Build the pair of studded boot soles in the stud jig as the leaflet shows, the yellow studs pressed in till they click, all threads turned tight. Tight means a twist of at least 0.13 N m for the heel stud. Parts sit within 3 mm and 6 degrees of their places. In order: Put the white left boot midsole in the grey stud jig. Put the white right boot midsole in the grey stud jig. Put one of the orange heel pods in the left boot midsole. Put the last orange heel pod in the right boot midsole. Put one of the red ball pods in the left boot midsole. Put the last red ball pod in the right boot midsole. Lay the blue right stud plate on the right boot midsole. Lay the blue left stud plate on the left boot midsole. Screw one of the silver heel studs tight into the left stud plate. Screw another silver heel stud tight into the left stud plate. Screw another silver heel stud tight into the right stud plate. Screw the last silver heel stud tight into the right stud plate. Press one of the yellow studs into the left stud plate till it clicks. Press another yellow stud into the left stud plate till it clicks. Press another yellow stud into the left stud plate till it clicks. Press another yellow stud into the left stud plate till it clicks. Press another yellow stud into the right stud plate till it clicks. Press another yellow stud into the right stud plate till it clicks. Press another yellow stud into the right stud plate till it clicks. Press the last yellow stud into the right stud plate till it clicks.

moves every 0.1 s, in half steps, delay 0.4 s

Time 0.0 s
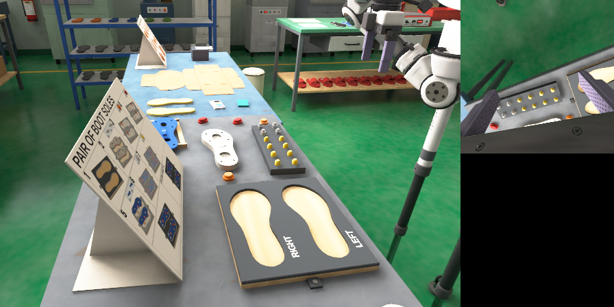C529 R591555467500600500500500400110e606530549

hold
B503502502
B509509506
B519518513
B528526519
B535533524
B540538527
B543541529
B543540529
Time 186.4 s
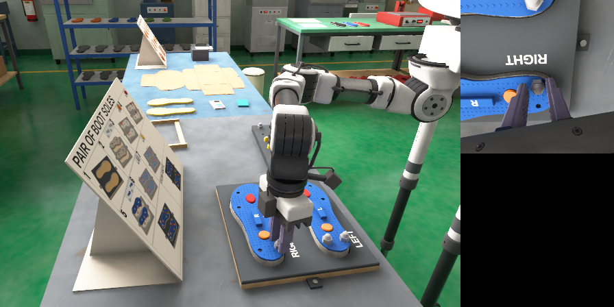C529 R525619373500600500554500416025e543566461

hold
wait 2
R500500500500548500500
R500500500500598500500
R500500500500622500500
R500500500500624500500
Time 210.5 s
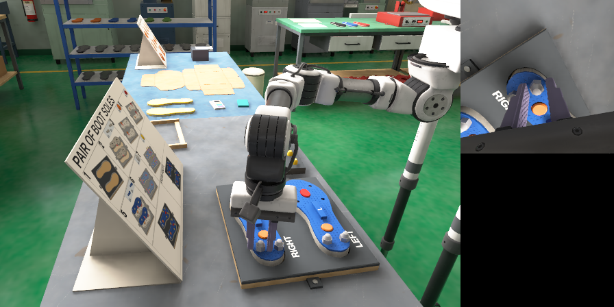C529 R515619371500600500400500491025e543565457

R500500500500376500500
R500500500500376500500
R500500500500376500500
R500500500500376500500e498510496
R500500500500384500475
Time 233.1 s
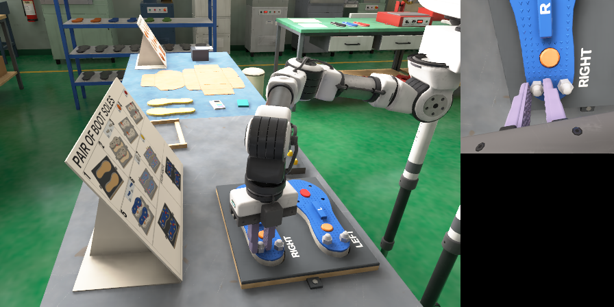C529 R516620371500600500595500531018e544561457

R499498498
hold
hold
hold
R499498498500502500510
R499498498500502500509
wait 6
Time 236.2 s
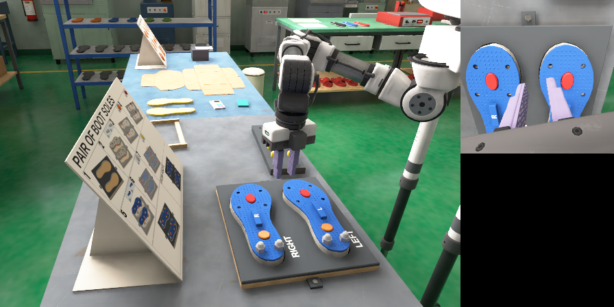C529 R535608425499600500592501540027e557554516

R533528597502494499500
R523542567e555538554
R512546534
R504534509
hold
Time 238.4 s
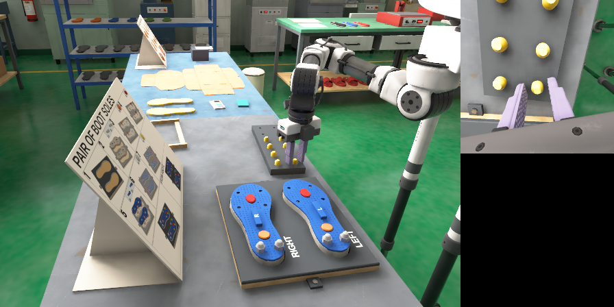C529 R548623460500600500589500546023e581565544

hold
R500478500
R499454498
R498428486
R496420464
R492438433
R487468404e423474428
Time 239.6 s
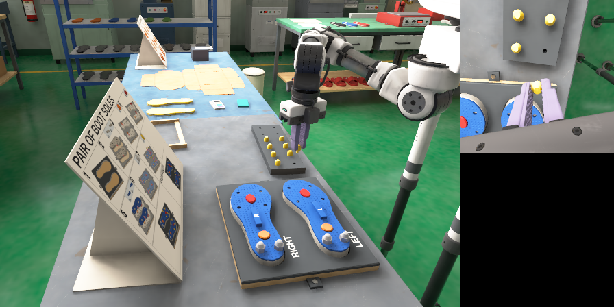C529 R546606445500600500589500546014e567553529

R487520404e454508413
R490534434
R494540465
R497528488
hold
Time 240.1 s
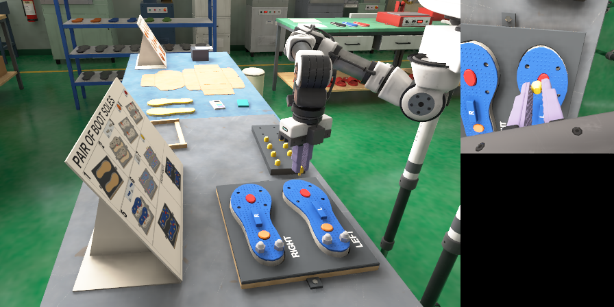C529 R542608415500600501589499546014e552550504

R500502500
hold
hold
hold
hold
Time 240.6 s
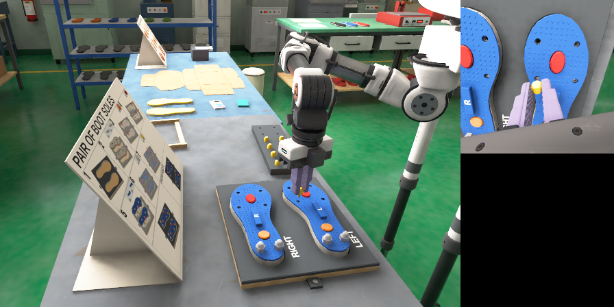C529 R541614410500600500589500546014e550553500

hold
R499500503
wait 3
R499514498
R498528496
R499532498
R502526499
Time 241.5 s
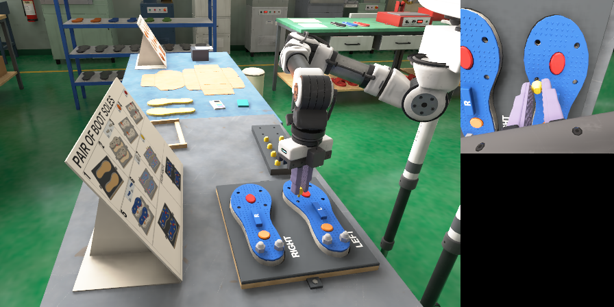C529 R541614411500600500589500546014e550553500

R500514500
R499508498
hold
hold
R500508500
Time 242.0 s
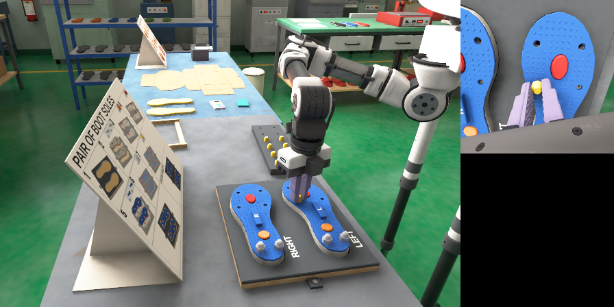C529 R541619410500600500589500546014e549556499

R500512500
R500516500
R500518500
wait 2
R500514500
R500508500
R500500500
R500494500
R500492500
hold
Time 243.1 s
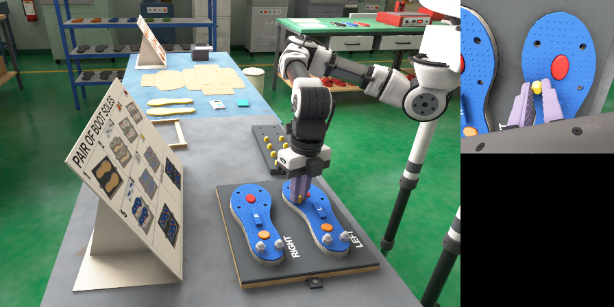C529 R541619410500600500589500546014e549556499

hold
hold
R499504498
R499506498498500501511
R500506500
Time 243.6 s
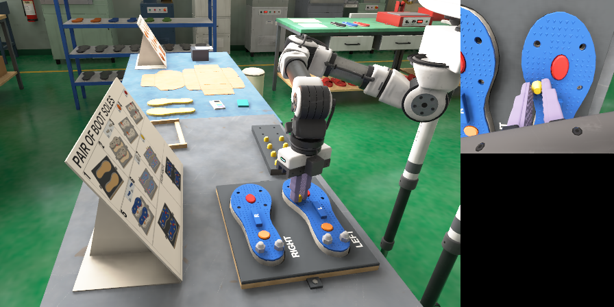C529 R541618410500600501589500546014e549555499

hold
hold
hold
hold
hold
hold
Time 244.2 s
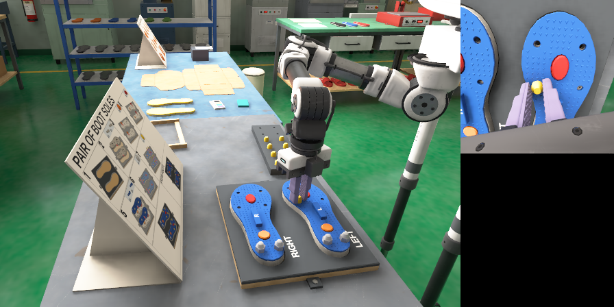C529 R541619410500600500589500546025e549556500

R500474500
R499450507
R495444540500496500500
R491458578500492500500e534494570
R488476608502488499500e545506594
R486492620501488497503e554516603
R486500624501488497500e563518603
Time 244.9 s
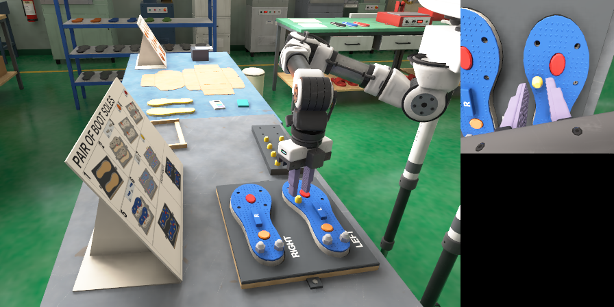C529 R541612413499600500588501547025e551552502

R486502624500488500500e568524596
R488512619500488500500
R489526607500488500500
R491540573502492499500
R494546538
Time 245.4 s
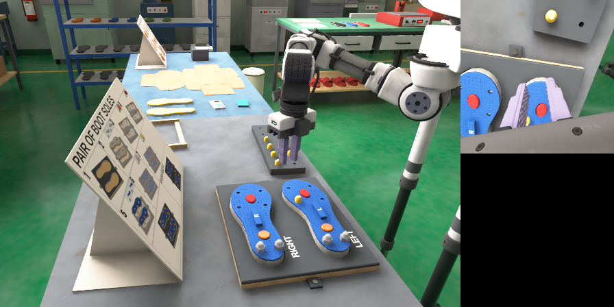C529 R537609445500600499582501557028e565556528

R499534512
hold
R500502500
hold
R500502500
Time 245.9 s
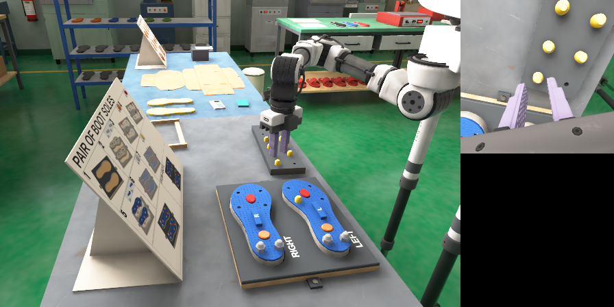C529 R535617459500600500580500560028e575562539

R500512500
R500522500500498500500
R500528500
R500524500
R499514498
hold
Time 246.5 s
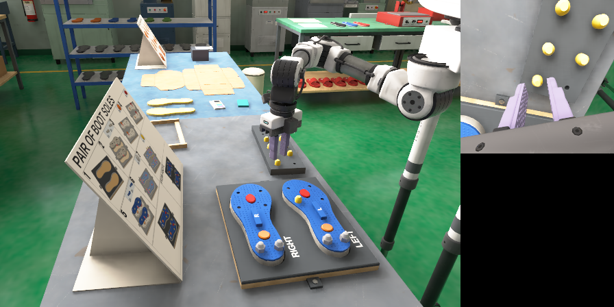C529 R535619459500600500580500560028e575563539

hold
R501500502500500500472
hold
hold
hold
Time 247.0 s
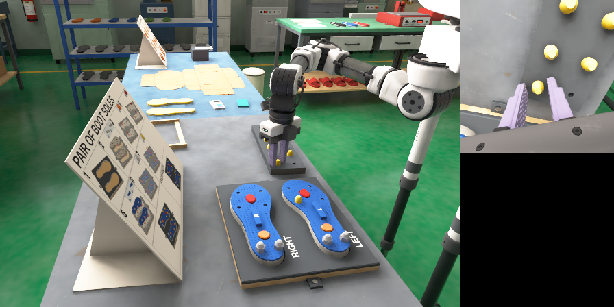C529 R535623458500600500579500561028e575565539

hold
hold
hold
hold
R499478498
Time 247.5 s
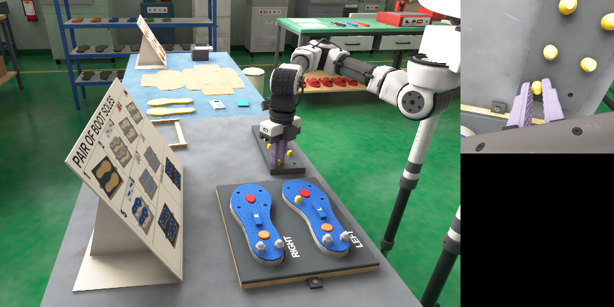C529 R535623459500600500579500561015e575565539

R501454497
R506428486
R514420469
R526438439e468464462
R538466413e453474447
R545490399500500500500e445478436
R546498396e443480428
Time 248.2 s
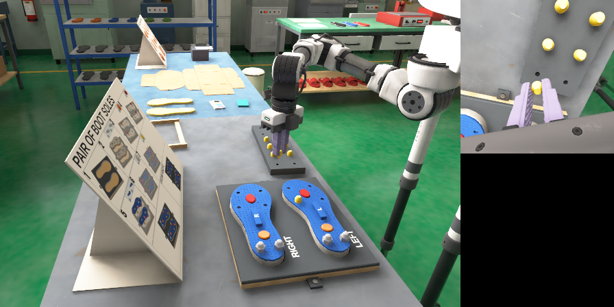C529 R536610456500600500579500561015e574558537

R546500396
R546502396
R544510401
R539520410
R526532439
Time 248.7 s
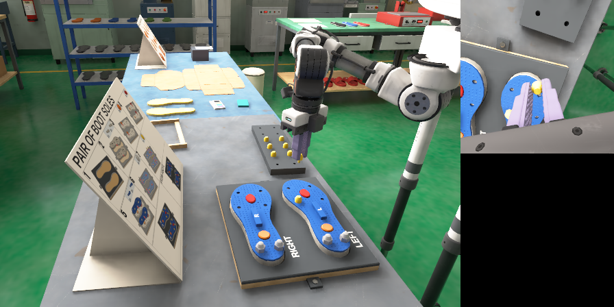C529 R548606429500600500579500561015e561552520

R516538468
R506528490
hold
hold
hold
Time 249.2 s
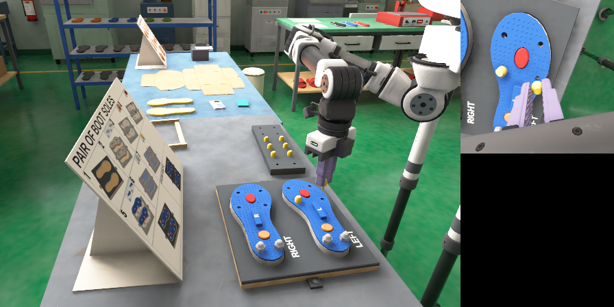C529 R556612413500600501579500561015e552550503

R497516499e496514500
R496530500e493520499
R497536499e493520499
R500526500
R500518500
hold
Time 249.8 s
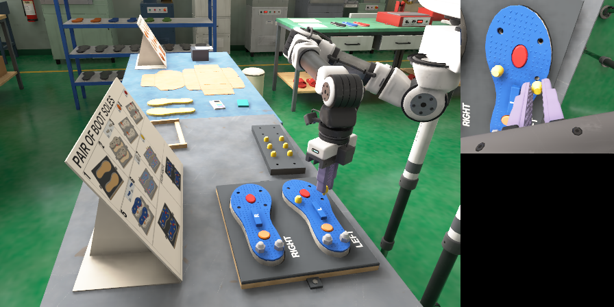C529 R556615413500600500579500561015e551553502

hold
R497510499
R496512500
R496516500
R496518500
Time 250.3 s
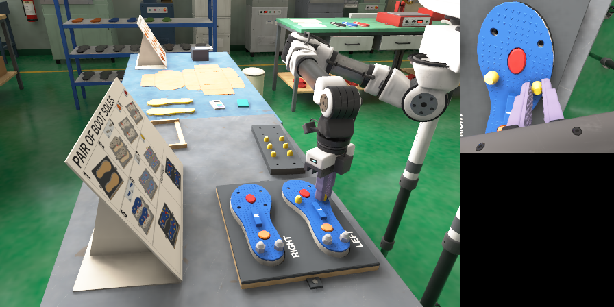C529 R556619413500600500579500561015e551554502

hold
hold
R497512499
R497506499
R497500499
R497494499
R497492499
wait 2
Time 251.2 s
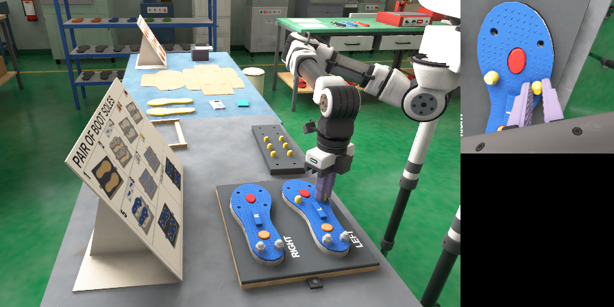C529 R556619413501600500579500561015e551554502

R497498499
hold
R497502499
R497506499499500503511
R497506499
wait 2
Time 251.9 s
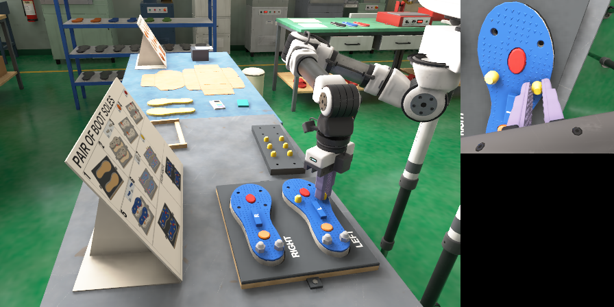C529 R556618413501600500579499561015e551553502

hold
hold
R500476500
R499452507
R494444538
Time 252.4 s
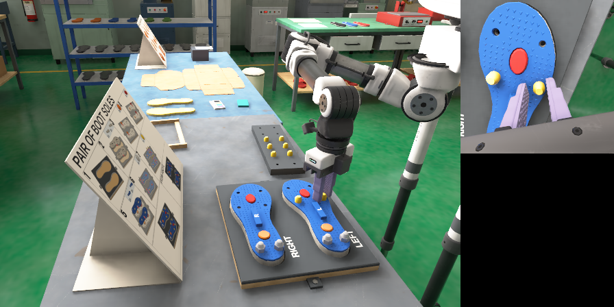C529 R555619413500600500579500561026e551554502

R490454576e539494577
R486474604e553510601
R483492617500500500503
R481500622
R481500622502500499500
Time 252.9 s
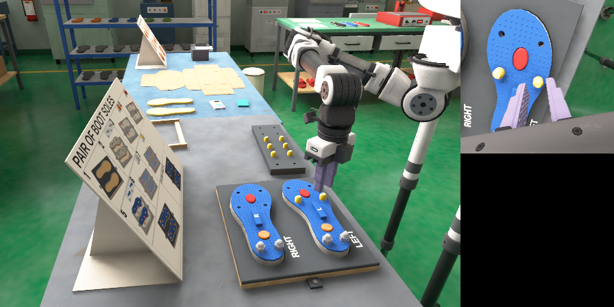C529 R554610420499600500579501561026e555550510

R483500621e585526590
R483504621e588532582
R483514617e588536573
R484526605e579536558
R490540571
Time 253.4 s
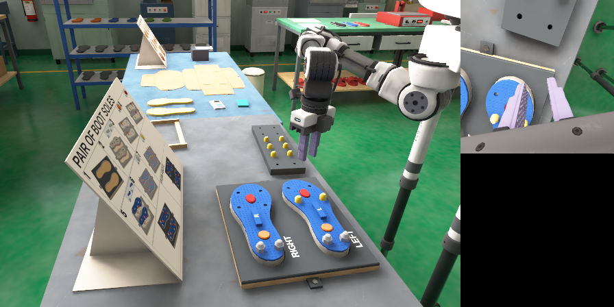C529 R550608447500600499579501561029e575555537

R495546536
R499534512
hold
hold
hold
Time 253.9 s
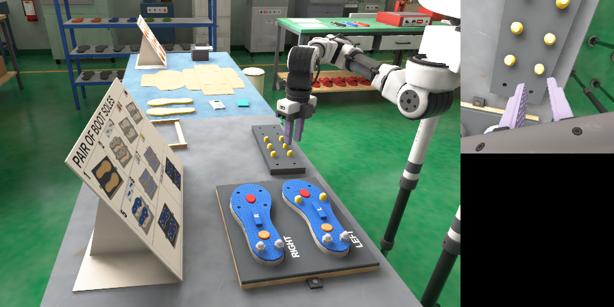C529 R546616472500600500579501561029e591564550

R500512500
R500524500
R500528500
R499524498
hold
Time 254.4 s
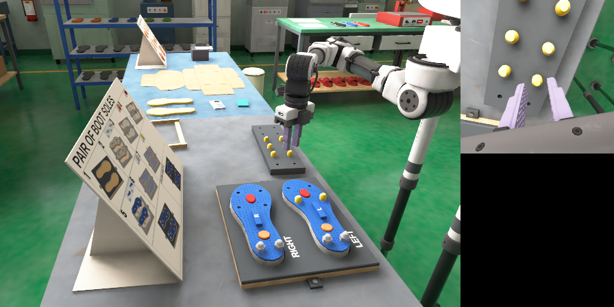C529 R546618472499600500579500561029e591565550

hold
R500500500
R500500500499500498472
hold
R500500500500500500500
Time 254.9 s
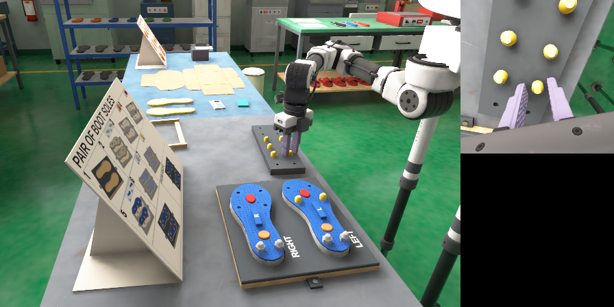C529 R546623472499600500579500561029e591567550

hold
hold
hold
hold
hold
R500478500
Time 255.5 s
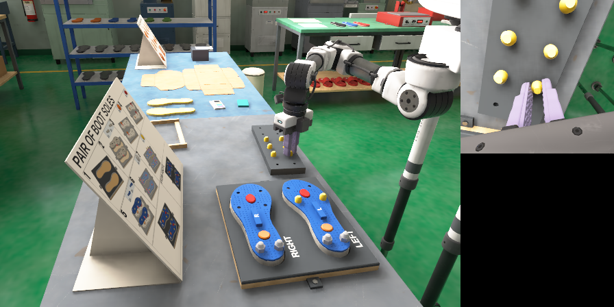C529 R546623472500600500579500561015e591568550

R499454498
R498428486
R495420467
R487438435e439462456
R483468408
R479490392
R480498390
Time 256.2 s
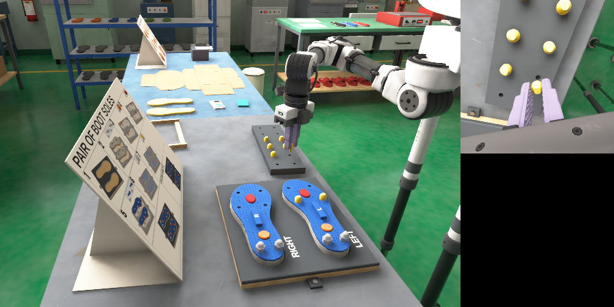C529 R546612470500600500579500561015e589560548

R479498388
R479502391e425490412
R480510394e432498413
R483522404e441506419
R489534435
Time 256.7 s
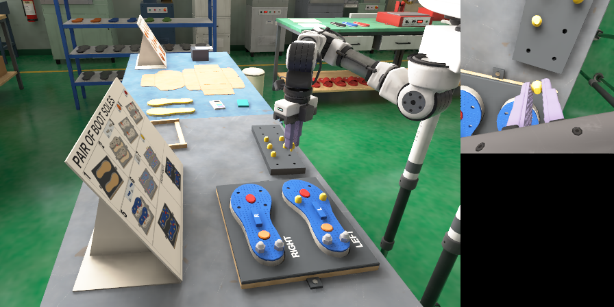C529 R542606446500600500579499561015e568553529

R493540468
R497528490
hold
hold
hold
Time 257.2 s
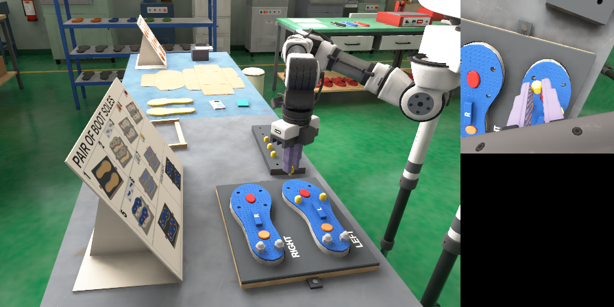C529 R538611424500600501579499561015e555555512

R498516501
R498530501
R500534500
R500526500
R500518500
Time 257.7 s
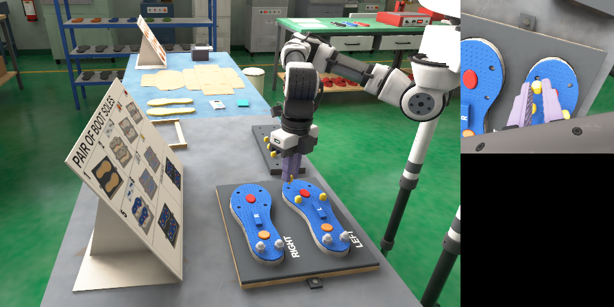C529 R537613423500600500579500561015e554556512

hold
hold
R497510499
R496512500
R496516500
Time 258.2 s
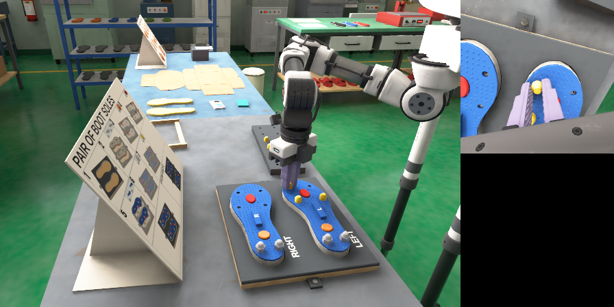C529 R538619424500600500579500561015e554558512

R496518500
hold
hold
R496514500
R497506499
R497500499
R497494499
R497492499
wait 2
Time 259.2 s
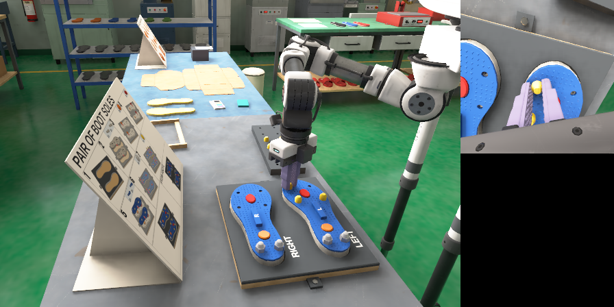C529 R538619424501600500579499561015e554558512

hold
R496502500
R496506500498502501511
R496506500
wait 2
R497502499501500502500
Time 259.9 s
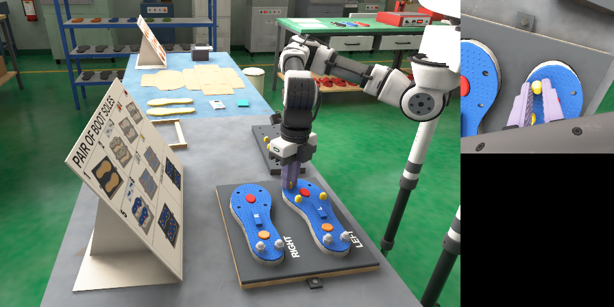C529 R538619424501600500579499561015e554558512

hold
hold
hold
R499476503
R500452509
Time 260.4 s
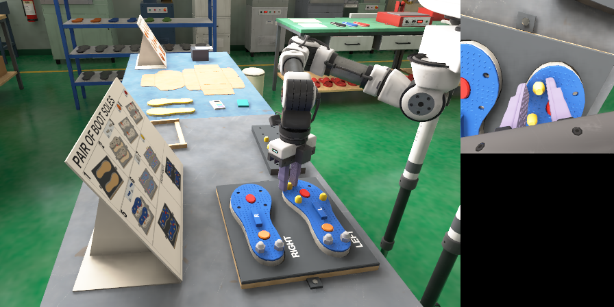C529 R537619423500600500580500561026e554558512

R498442538500496500500
R495454573500492500500e541494562
R492474604500488500500
R492492617499488498503
R492498622500488500500
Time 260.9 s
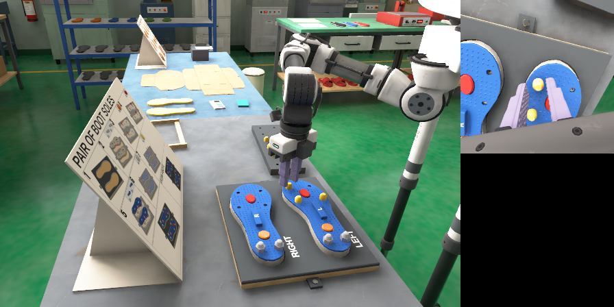C529 R537612426500600500579500561026e556554514

R492502622500486500500
R492512617502486499500
R493526605502490499500e567536561
R497542572502494499500
R498548537500496500500
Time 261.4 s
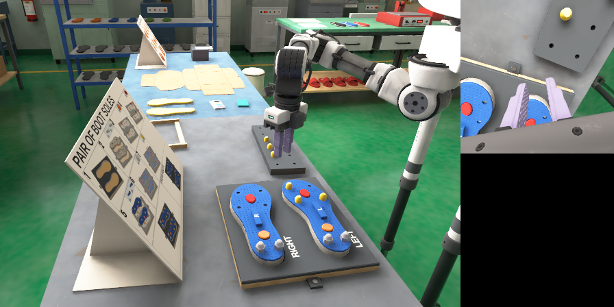C529 R535608452499600499573501568026e573557536

R499532512
R499512503
hold
hold
R500514500
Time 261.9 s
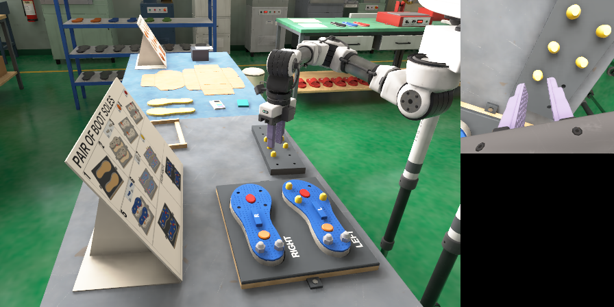C529 R534617471500600499568501574029e584565546

R500526500
R500530500
R499524498
R501514497
hold
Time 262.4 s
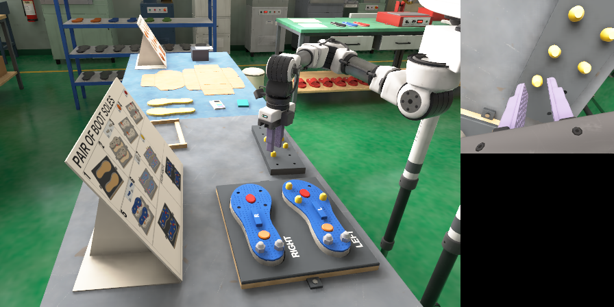C529 R534620471500600500568500574029e584566546

R500500500
R500500500500500500472
hold
R500500500
hold
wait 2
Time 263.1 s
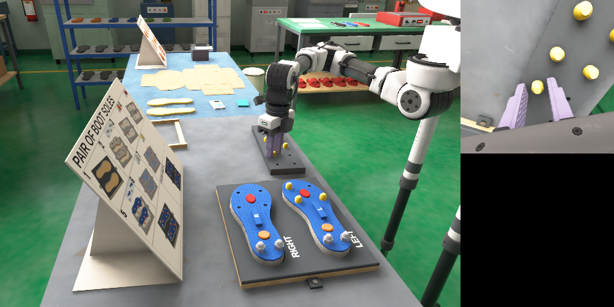C529 R534623471500600500568500574029e583568546

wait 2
R500478500
R501454497
R504428489
R509420473
R522438443
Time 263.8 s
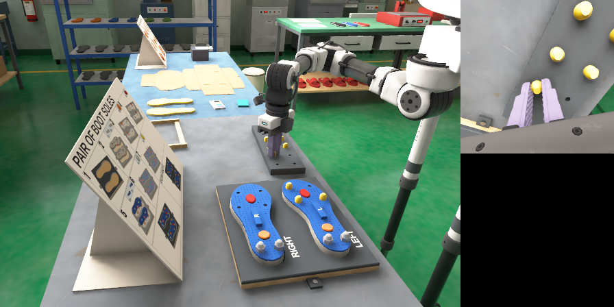C529 R534622471500600500568500574014e583567546

R530466415e451472457
R536488399e439480447
R539496397e438480441
R539500397e439478434
R539502397e441478428
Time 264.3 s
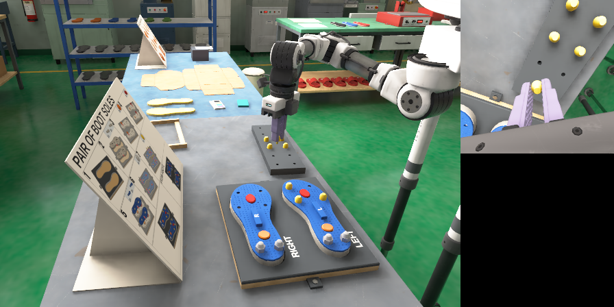C529 R537607463500600500568500574014e578557540

R537512400e442486426
R533522411e448494429
R522534440e463506451
R512538470
R504528489
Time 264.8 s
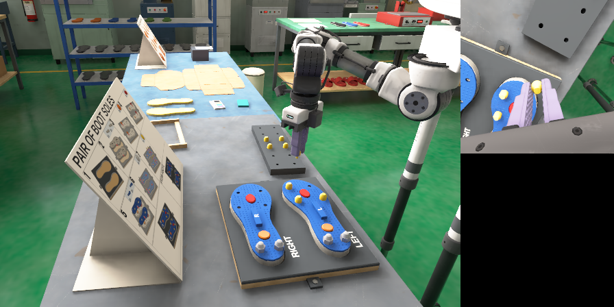C529 R548607434500600500568500573014e563552523

hold
hold
hold
R499514503
R499528503
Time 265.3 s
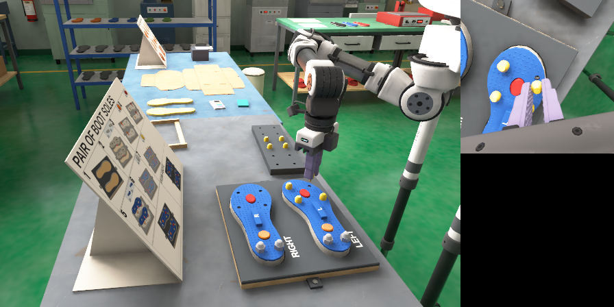C529 R551614426500600500568500574014e557554516

R499532503
R500526500
R500516500
hold
R498506501
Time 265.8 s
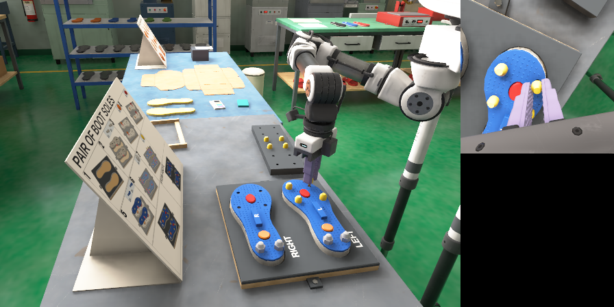C529 R551618426500600500568500574014e557556516

hold
hold
R496508500
R496512500
R496516500
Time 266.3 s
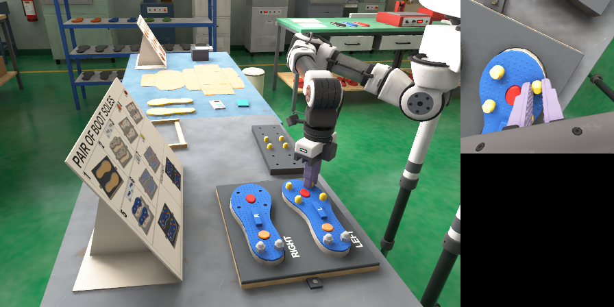C529 R551619426500600500568500574014e557556516

R496518500
hold
hold
R496512500
R496506500
R496498500
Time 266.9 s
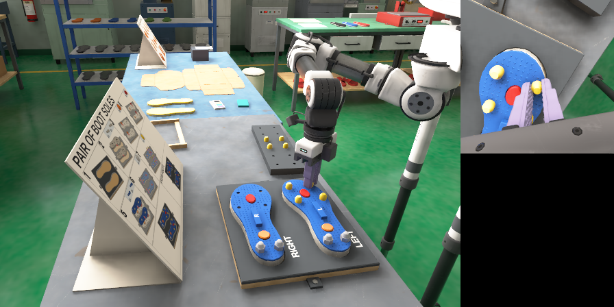C529 R551619426500600500568500574014e557556516

R496492500
hold
hold
R498496501
hold
